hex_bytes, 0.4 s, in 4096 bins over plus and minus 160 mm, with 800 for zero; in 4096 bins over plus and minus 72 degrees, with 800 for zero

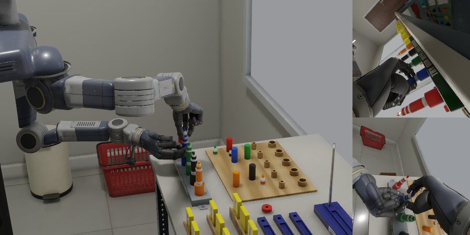R -4 780 1620, 0 100 -1, 44 1 90, 20, tips 15 30 124, 24 65 126, 6 64 125, -10 40 65, -22 40 58. L -8 835 1623, 100 5 8, -8 0 100, 12, tips 15 -33 124, 23 -60 125, 6 -61 125, -10 -43 56, -22 -41 51. Base. Camera 905, -2 41 91, 100 4 0

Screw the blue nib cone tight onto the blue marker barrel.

7E980A7F37FE8014A2CB08008008008008008008008008008008008008057F3812800800800800800800FE9800800800800800800800800800800800800800800800800800800
